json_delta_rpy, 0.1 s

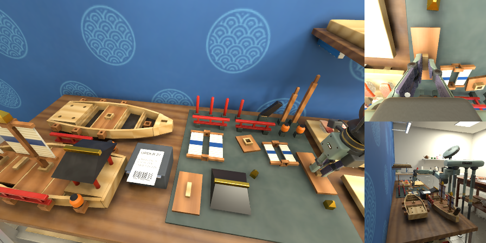R 713 -177 43, 16 7 -99, -40 91 0, 13. Base. Head 29 40. Camera 231 41 498, 67 37 -65, 48 -88 0

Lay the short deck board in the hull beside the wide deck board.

{"arm": {"position": {"x": -3.1, "y": 3.9, "z": 10.9}, "grip": 0.00}}
